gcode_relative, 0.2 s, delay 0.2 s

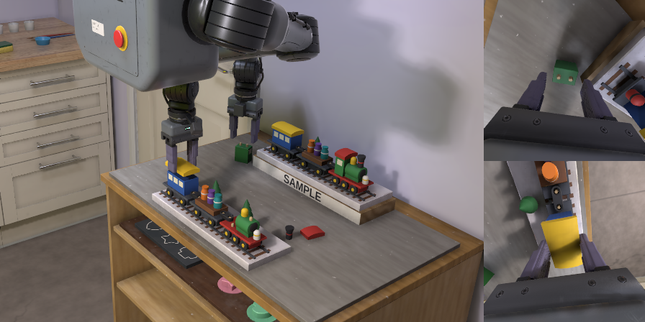R 168 127 139, 0 0 -100, -100 0 0, 50. L 480 259 95, 0 0 -100, 43 -90 0, 58. Base. Camera -677 -1137 871, 58 70 -43, 78 -62 4

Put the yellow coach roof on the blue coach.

T1 G91 G1 X0.7 Y0.2 Z-2.3 A0.0 B0.0 C0.0 S43.1
T2 G91 G1 X1.0 Y-0.9 Z-10.1
